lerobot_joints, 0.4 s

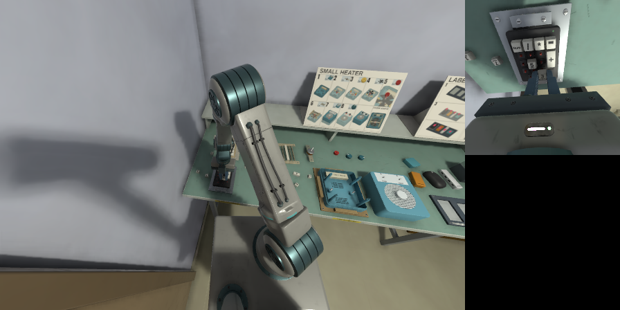R joints -34 39 -8 121 22 32 16, 389 200 53, -20 2 -98, -14 -99 1, 17. Torso joints 564. Base. Camera -2 151 767, 60 1 -80, 1 -100 0
{"j1.pos": -33.9, "j2.pos": 38.8, "j3.pos": -7.5, "j4.pos": 121.5, "j5.pos": 21.7, "j6.pos": 31.5, "j7.pos": 16.1, "grip.pos": 16, "t1.pos": 564.1, "forward.pos": 0.0, "left.pos": 0.0, "turn_left.pos": 0.0}

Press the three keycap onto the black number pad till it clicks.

{"j1.pos": -33.5, "j2.pos": 40.1, "j3.pos": -7.0, "j4.pos": 121.3, "j5.pos": 22.1, "j6.pos": 30.3, "j7.pos": 15.7, "grip.pos": 12, "t1.pos": 564.1, "forward.pos": 0.1, "left.pos": 0.0, "turn_left.pos": 0.0}
